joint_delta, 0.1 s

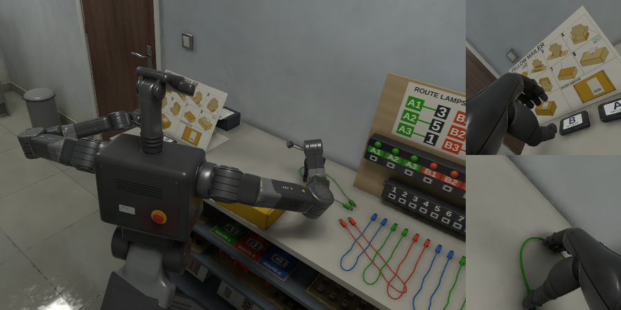R joints 54 58 -44 77 54 -61 25, 588 -471 864, 1 0 -100, 98 -21 1, 95, tips 15 -9 124, 21 102 125, 4 102 125, -13 104 122, -28 102 103. L joints 51 69 -50 129 22 -49 61, 518 241 1002, 56 -12 -82, -80 16 -57, 42, tips 15 -19 124, 21 -75 125, 4 -75 125, -12 -76 122, -28 -78 109. Torso joints 264. Base. Camera -813 -418 1805, 82 18 -54, 25 -97 7

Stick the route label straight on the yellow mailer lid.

R519480496458502504475478t500520503i500491503m500495501r500493500l501495503 L500499500499500500500501t500500500i500499500m500500500r500500500l500501500 B500500500
